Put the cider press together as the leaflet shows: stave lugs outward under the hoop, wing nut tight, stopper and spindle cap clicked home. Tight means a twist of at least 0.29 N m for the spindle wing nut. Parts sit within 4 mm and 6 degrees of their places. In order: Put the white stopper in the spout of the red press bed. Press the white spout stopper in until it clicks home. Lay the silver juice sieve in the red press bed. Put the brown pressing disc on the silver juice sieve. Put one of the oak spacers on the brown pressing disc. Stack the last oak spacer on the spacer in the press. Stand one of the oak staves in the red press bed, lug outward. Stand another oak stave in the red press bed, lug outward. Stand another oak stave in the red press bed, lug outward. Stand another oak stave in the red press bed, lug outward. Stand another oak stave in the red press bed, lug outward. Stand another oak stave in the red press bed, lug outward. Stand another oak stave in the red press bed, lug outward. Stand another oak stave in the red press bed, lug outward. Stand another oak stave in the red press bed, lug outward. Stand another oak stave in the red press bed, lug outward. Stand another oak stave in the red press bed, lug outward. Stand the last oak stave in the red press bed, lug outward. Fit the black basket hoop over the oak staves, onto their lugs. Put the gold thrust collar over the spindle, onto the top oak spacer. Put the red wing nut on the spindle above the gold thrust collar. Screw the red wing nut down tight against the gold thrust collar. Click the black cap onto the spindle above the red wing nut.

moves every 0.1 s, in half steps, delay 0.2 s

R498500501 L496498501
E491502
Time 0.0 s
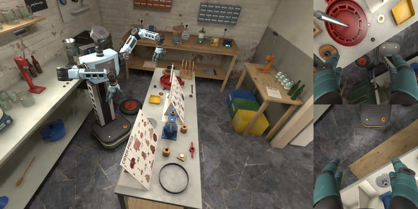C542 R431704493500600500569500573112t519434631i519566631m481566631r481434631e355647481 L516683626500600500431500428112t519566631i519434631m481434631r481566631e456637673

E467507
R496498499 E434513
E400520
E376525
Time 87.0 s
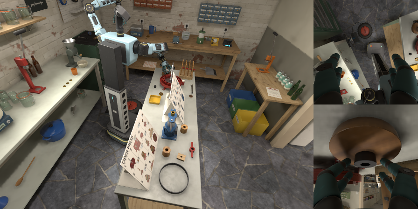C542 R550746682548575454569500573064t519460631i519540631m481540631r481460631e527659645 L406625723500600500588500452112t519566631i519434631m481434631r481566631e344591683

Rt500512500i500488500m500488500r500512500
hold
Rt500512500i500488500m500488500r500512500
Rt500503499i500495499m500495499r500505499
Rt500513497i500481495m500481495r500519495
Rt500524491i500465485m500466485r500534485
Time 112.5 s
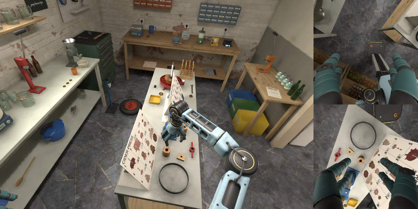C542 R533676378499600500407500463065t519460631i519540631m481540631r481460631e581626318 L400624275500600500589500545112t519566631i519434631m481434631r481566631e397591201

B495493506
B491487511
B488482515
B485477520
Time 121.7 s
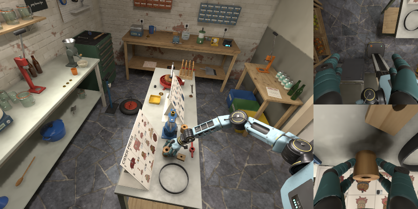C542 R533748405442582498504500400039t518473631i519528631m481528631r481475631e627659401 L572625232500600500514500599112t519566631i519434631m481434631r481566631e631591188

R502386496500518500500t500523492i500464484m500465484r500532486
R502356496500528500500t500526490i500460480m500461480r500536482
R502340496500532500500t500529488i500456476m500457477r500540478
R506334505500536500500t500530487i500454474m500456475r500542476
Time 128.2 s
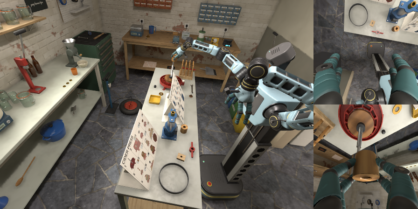C542 R555668621459582540430500428038t519473630i519527631m481527631r481475631e649636575 L601624385500600500498500600112t519566631i519434631m481434631r481566631e667591352

Ri502455472m502456474r502541477
Ri502455473m502456475r502541478
Ri502455473m502456475r502541478
Ri502455472m502456474r503541477
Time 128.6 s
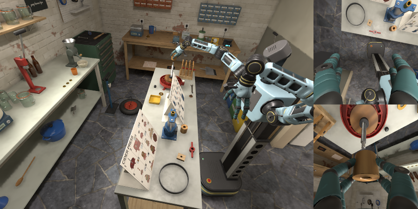C542 R554669625459582540431500428038t519473630i519527631m481527631r481475631e649636578 L601624390500600500497500600112t519566631i519434631m481434631r481566631e667592355

Ri502455472m502456474r503541477
Ri502455472m502456474r503541477
Ri502455472m502456474r503541477
Ri502455472m502456474r503541477
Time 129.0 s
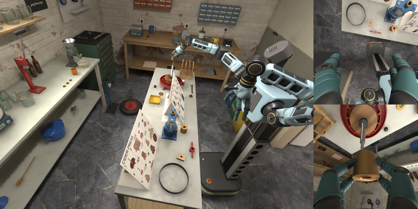C542 R554668624459582540430500428038t519473630i519527631m481527631r481475631e649636578 L602625389500600500497500600112t519566631i519434631m481434631r481566631e667591355

Ri502455472m503456474r503541477
Ri502455472m503456474r503541477
Ri502455472m503456474r503541477
Ri502455472m503456474r503541477
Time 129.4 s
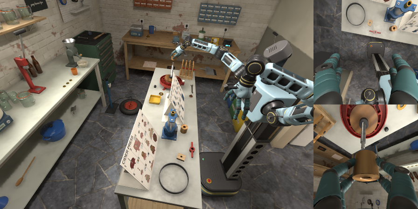C542 R554668624459582540431500428038t519473630i519527631m481527631r481475631e649636578 L601625389500600500497500600112t519566631i519434631m481434631r481566631e667591355

R503502501i502455472m503456474r503541477
R502514504496500497500i503455472m503456474r503541477
R504528507496498496500i503455472m503456474r503541477
R503536510493498495500i503455472m503456474r503541477
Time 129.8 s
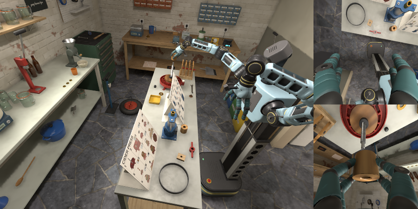C542 R554668625459582540431500428038t519473630i519527631m481527631r481475631e649636578 L601625389500600500497500600112t519566631i519434631m481434631r481566631e667591355

R504536512i503455472m503456474r503541477
R502524508496500497500i503455472m503456474r503541477
R504510503i503455472m503456474r503541477
Ri503455472m503456474r503541477
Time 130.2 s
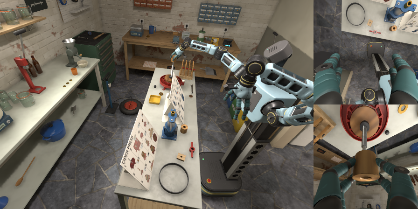C542 R554675627461584537431499427038t519473630i519527631m481527631r481475631e647636577 L601625389500600500497500600112t519566631i519434631m481434631r481566631e667591355

Ri503455472m503456474r503541477
Ri503455472m503456474r503541477
Ri503455472m503456474r503541477
Ri503455472m503456474r503541477
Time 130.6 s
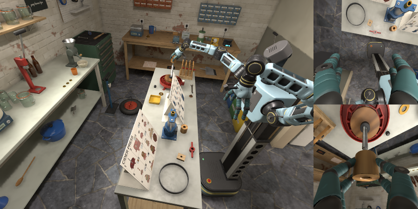C542 R554676627461585536431500428038t519473630i519527631m481527631r481475631e646637577 L602625389500600500497500600112t519566631i519434631m481434631r481566631e667591355

Ri503455472m503456474r503541477
Rt499529489i503455472m503456475r503541478
Ri503455472m503456475r503541478
Ri503455472m503456475r503541478
Ri503455472m503456474r503541477
Ri503455472m503456474r503541477
Ri503455472m503456474r503541477
R504496496i503455472m503456475r503541478
Ri503455472m503456475r503541478
Ri503455472m503456475r503541478
Ri503455472m503456475r503541478
Ri503455472m503456475r503541478
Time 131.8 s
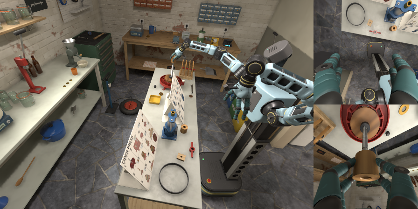C542 R554676627461585536431500428038t518473630i519527631m481527631r481475631e646637577 L601625389500600500497500600112t519566631i519434631m481434631r481566631e667591355

Ri503455472m503456475r503541478
R502500499i503455472m503456475r503541478
R503504501499500498500i503455472m503456475r503541478
R503508501i503455472m503456475r503541478
R504510498i503455472m503456475r503541478
R503510496i503455472m503456475r503541478
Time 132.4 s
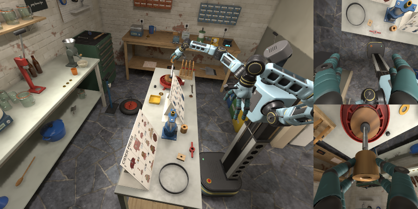C542 R554677627462585536431500428038t518473630i519527631m481527631r481475631e646637577 L601625389500600500497500600112t519566631i519434631m481434631r481566631e667591355

R503510496i503455472m503456475r503541478
R504510498i503455472m503456475r503541478
R504510498i503455472m503456475r503541478
R504510498i503455472m503456475r503541478
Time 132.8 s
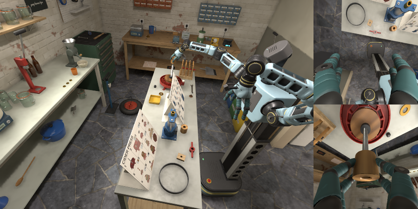C542 R554679627462585536431500428038t518473630i519527631m481527631r481475631e646637577 L601625389500600500497500600112t519566631i519434631m481434631r481566631e667591355

R503510496i503455472m503456475r503541478
R503510496i503455472m503456475r503541478
R503510496i503455472m503456475r503541478
R504510498i503455472m503456474r503541478
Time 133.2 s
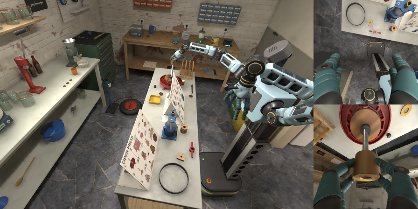C542 R554682627462585536431500428038t518473630i519527631m481527631r481475631e646638577 L601625389500600500497500600112t519566631i519434631m481434631r481566631e667591355

R504510498i503455472m503456474r503541478
R504510498i503455472m503456474r503541478
R503510496i503455472m503456475r503541478
R503506496i503455472m503456475r503541478
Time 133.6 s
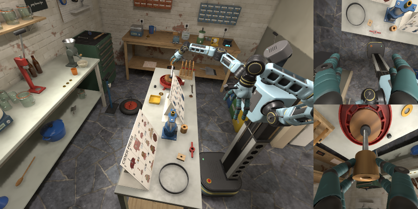C542 R554684628462585536431500428038t518473630i519527631m481527631r481475631e646639577 L601625389500600500497500600112t519566631i519434631m481434631r481566631e667591355

R503502496i503455472m503456474r503541478
Ri503455472m503456474r503541478
Ri503455472m503456474r503541478
Ri503455472m503456475r503541478
Ri503455472m503456475r503541478
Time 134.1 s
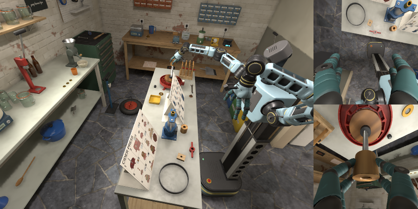C542 R554685628462585536431500428038t518473630i519527631m481527631r481475631e646639577 L602625389500600500497500600112t519566631i519434631m481434631r481566631e667591355

R503514496i503455472m503456475r503541478
R503536496i503455472m503456475r503541478
R503562496i503455472m503456475r503541478
R505580497i503455472m503456475r503541478
R505588497i503455472m503456474r503541478
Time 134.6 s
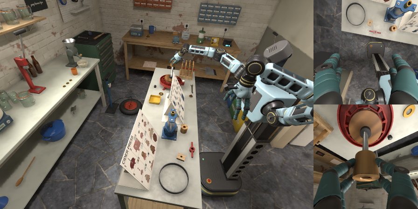C542 R554690628462585536431500428038t518473630i519527631m481527631r481475631e646640577 L601625389500600500497500600112t519566631i519434631m481434631r481566631e667591355

R503592496i503455472m503456475r503541478
R503590496i503455472m503456474r503541478
R504588496i503455472m503456474r503541478
R504572496i503455472m503456474r503541478
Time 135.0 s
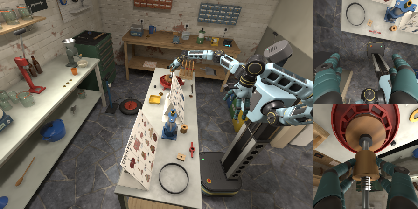C542 R554706628462585536431500428038t518473630i519527631m481527631r481475631e645644577 L602625389500600500497500600112t519566631i519434631m481434631r481566631e667591355

R505552497i503455472m503456475r503541478
R504528498i503455472m503456475r503541478
R503510496i503455472m503456474r503541478
Ri503455472m503456474r503541478
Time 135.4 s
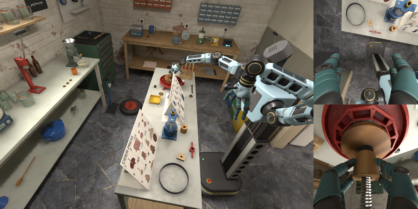C542 R554718628462585536431500428038t518473630i519527631m481526631r481475631e642648576 L601625389500600500497500600112t519566631i519434631m481434631r481566631e667591355

Ri503455472m503456474r503541478
Ri503455472m503457475r503541478
Ri503455472m503457475r503542478
Ri503455472m503457475r503542478
Ri503455472m503457475r503542478
Ri503455472m503457475r503542478
Ri503455472m503457475r504542478
Rt500517496i502472489m502473490r502525491
Rt500502500i500497500m500497500r500502500
Rt500498500i500502500m500502500r500498500
R502498499t500497500i500504500m500504500r500497500
Rt500492500i500509500m500509500r500491500
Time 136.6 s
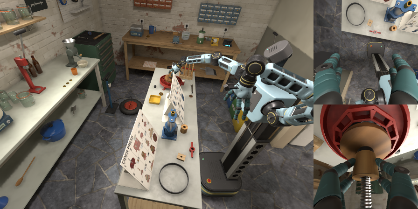C542 R554719627462585536431500428042t519471631i519528631m481528631r481472631e641649575 L602625389500600500497500600112t519566631i519434631m481434631r481566631e667591355

Rt500485500i500515500m500516500r500484500
Rt500489500i500512500m500512500r500487500
Rt500495500i500507500m500507500r500493500
Ri500502500
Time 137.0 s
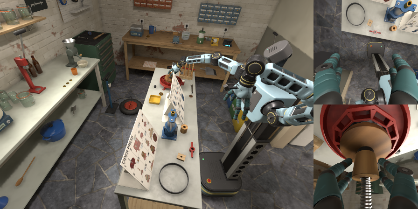C542 R554719628462585536431500428063t519460631i519538631m481539631r481462631e641649575 L601625389500600500497500600112t519566631i519434631m481434631r481566631e667591355

hold
R507488492
R516470483
R526448476
R532426471
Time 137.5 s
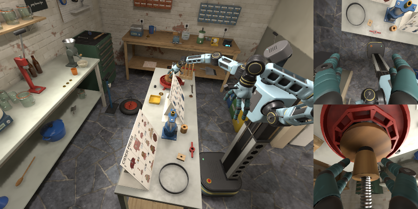C542 R554719627462585536431500428068t519458631i519542631m481542631r481458631e641649575 L601625389500600500497500600112t519566631i519434631m481434631r481566631e667591355

R530402471
R521372479
R510348488
R504338496
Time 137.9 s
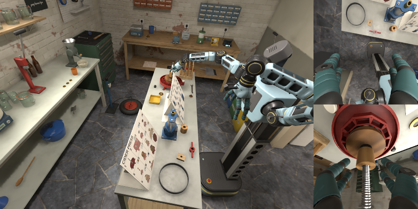C542 R559707623462585536431500428068t519458631i519542631m481542631r481458631e652645580 L602625389500600500497500600112t519566631i519434631m481434631r481566631e667591355

R502350499
R501378497
R503416496
R503456496
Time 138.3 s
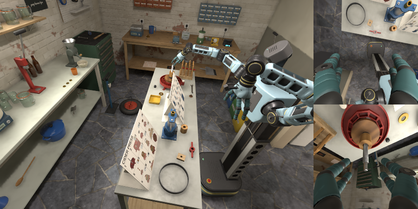C542 R560681622462585536431500427068t519458631i519542631m481542631r481458631e655641580 L601625389500600500497500600112t519566631i519434631m481434631r481566631e667591355

hold
R502494499
hold
hold
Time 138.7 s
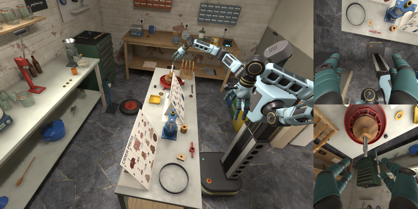C542 R560671622462585536431500427068t519458631i519542631m481542631r481458631e653639580 L602625389500600500497500600112t519566631i519434631m481434631r481566631e667591355

R505504473499496498500t500503500i500495500m500495500r500504500
R506512445496490497500t500514499i500478498m500478498r500521498
R510522408496482496500t500506500i500492500m500492500r500508500
R512530380494476492500t500518497i500475494m500475494r500526494
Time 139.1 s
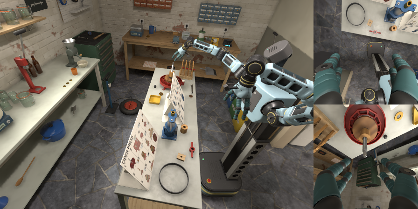C542 R560671620462586535432500427064t519460631i519540631m481540631r481460631e653639580 L601625389500600500497500600112t519566631i519434631m481434631r481566631e667591355

R514536357493470490500t500495500i500509500m500508500r500492500
R513540346490468489500i500511501m500511501
R513542342489466487500
R515542341491466487500
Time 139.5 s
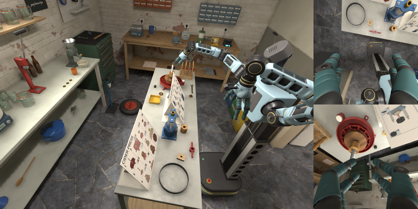C542 R562678595461589526445500416049t519466631i519531630m481530630r481469630e659642582 L602625389500600500497500600112t519566631i519434631m481434631r481566631e667591355

R515542341493466486500e482492495
R514542339493466486500e473488491
R514542339493466486500e461484488
R514542339493466486500e449482483
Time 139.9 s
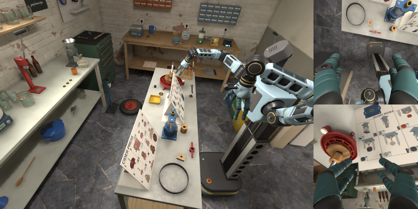C542 R564684571464592516461501408060t519462631i519538631m481538631r481462631e658643581 L601624389500600500497500600112t519566631i519434631m481434631r481566631e667591355

R515542341493466486500
R515542341495468485500
R515542341496468487500
R514542339497466486500
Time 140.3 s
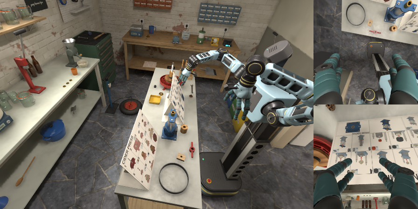C542 R566692543469595507480501402060t519462631i519538631m481538631r481462631e650640579 L601625389500600500497500600112t519566631i519434631m481434631r481566631e667591355

R514542339497466486500
R514542339497466486500e404486427
R514542339497466486500
R514542339498466487500
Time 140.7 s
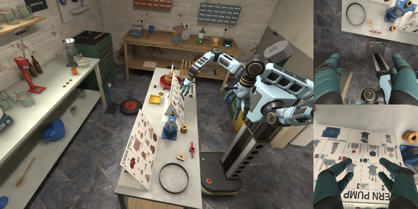C542 R568700515477597501500501400060t519462631i519538631m481538631r481462631e635637571 L601625389500600500497500600112t519566631i519434631m481434631r481566631e667591355

R514544339500466487500
R513548342500466487500
R514562348502464486500
R513578360502462486500
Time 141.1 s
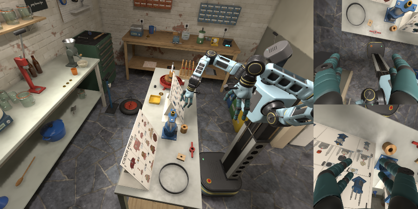C542 R570709483487599498523501403060t519462631i519538631m481538631r481462631e614637549 L601625389500600500497500600112t519566631i519434631m481434631r481566631e667591355

R512600385503462487500e456552381
R508612413504464489500
R506602450503472492500
R505582478502480495500
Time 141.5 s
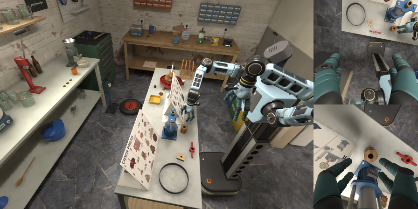C542 R571725462497600499544501410060t519462631i519538631m481538631r481462631e605646528 L601625388500600500497500600112t519566631i519434631m481434631r481566631e667591355

R504548496
hold
hold
hold
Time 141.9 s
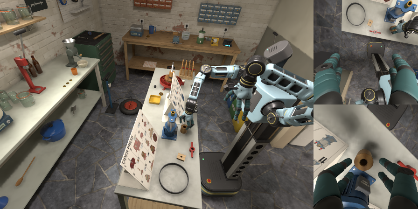C542 R572736459500600500552500414060t519462631i519538631m481538631r481462631e605652522 L601625388500600500497500600112t519566631i519434631m481434631r481566631e667591355

R501500502
hold
hold
hold
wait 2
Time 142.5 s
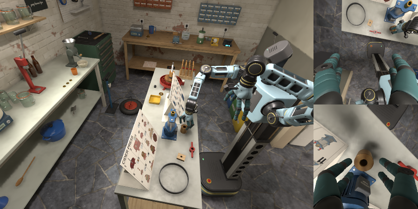C542 R572736459500600500552500414060t519462631i519538631m481538631r481462631e605652522 L601625388500600500497500600112t519566631i519434631m481434631r481566631e667591355

R502498504
R501500506
hold
R502500504
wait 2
